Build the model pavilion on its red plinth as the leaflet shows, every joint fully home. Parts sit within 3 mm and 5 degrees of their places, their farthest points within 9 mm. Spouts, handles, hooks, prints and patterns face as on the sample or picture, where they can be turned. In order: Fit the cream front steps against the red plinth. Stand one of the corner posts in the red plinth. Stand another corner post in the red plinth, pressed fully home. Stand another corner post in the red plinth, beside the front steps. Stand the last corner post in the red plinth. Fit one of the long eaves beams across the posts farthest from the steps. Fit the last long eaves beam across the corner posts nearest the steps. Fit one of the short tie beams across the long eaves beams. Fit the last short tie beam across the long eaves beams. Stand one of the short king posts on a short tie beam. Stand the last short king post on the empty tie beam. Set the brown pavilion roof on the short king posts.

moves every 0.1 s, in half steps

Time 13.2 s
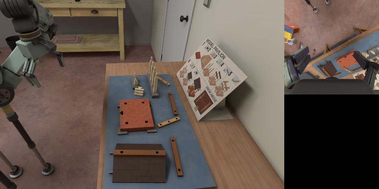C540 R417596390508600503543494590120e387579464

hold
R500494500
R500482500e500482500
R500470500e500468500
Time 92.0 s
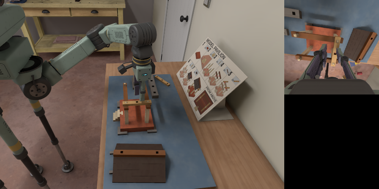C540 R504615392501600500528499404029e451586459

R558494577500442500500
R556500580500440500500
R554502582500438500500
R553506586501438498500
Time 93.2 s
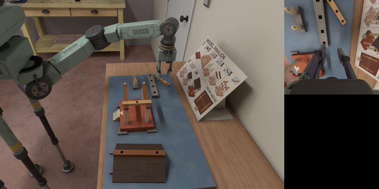C540 R532631448499600499600501508036e447592468

R519550593501442498500
R514548595502440501500
R512548596502440501500
R507544582501450498500
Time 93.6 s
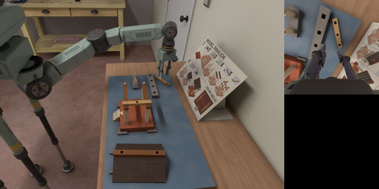C540 R536641468499600499587501549036e448597470

R503534562501462498500
R502518533501480498500
R501510511
hold
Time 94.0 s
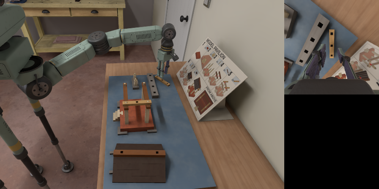C540 R536646477500600500577500564036e447600471

R500506500
R501504498500500500500
hold
hold
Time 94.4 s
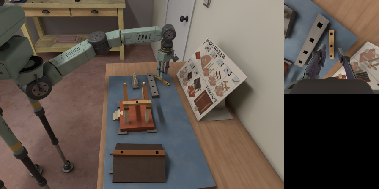C540 R536647477500600500577500564036e447600471

hold
hold
R500520500
R500538500
R499546502
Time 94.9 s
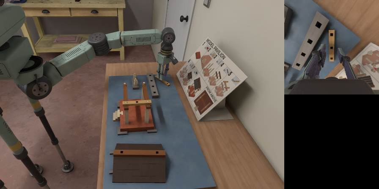C540 R536652477500600500577500564036e447602472

R499542502
R500532500
R500518500500500500464
R500508500
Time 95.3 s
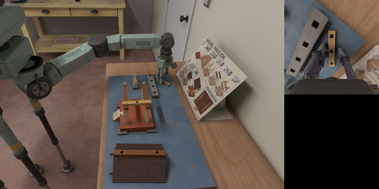C540 R536658477500600500577500564033e447605474

R500504500
R500502500
hold
hold
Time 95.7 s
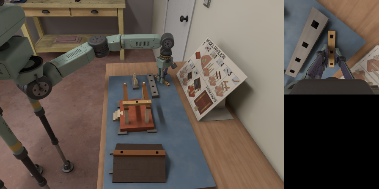C540 R536658477500600500577500564018e446606474

hold
hold
R498488499
R495470493500496500500
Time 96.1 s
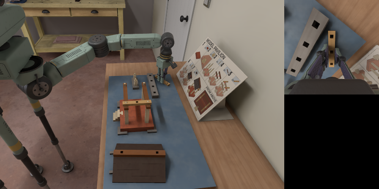C540 R536657477500600500576500564018e446605474

R482444475500486500500
R469424453500478500500
R457416436500472500500
R451420431499468502500
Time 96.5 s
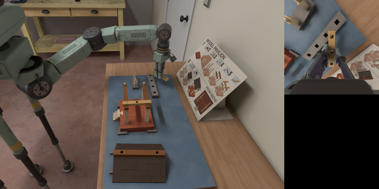C540 R529641466501600501565499576017e441597476

R451424431499466502500
R449422427499464502500
R449424427499464502500e471442491
R449426427499464502500
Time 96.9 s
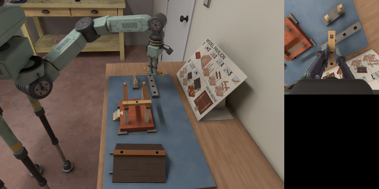C540 R518625451500600501543499590017e434585476

R448430425499464502500e479460491
R444438420499462502500e487476494
R443462416499460502500e486482498
R439484410499458502500e493494502
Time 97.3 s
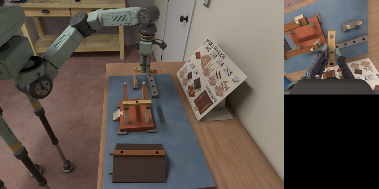C540 R506614434500600501515499599017e430578475

R436494408499456502500e496498502
R443500419499460502500e506508502
R459504440499472502500e507510501
R477508465499484502500e504506501
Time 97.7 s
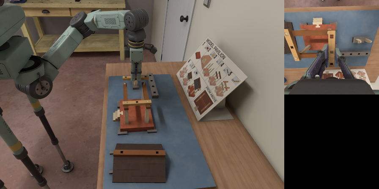C540 R496615419500600501491499600017e430579475

R492508485
R498506496
R500506500
R500506500
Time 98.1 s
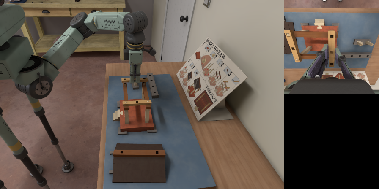C540 R495616418499600500489500599017e430579476

hold
hold
hold
R500506500498498499500
R502512501
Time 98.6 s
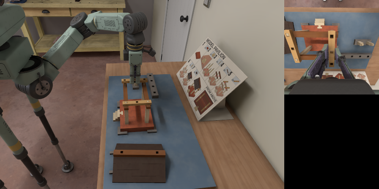C540 R495617418500600500489500599017e430580476

R502514501
R500512500
R500520500
R500528503
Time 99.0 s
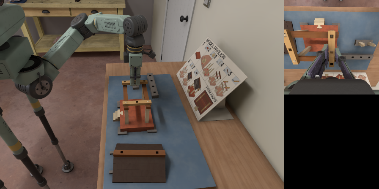C540 R495619418500600500489500599018e430581477

R500540503
R502544501
R502538501
R502538501
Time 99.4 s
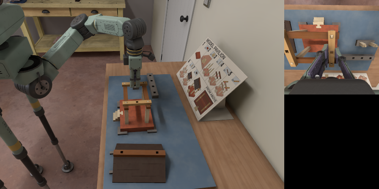C540 R495622418501600500489501599017e430582478

R502540501
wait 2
R502520501499500502500
R500504500500500500511
R500500500
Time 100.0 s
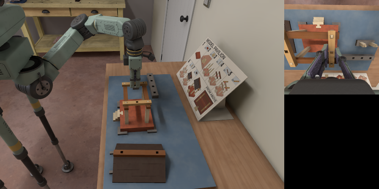C540 R495622418501600500489500599022e429582478

hold
R500496500
hold
hold
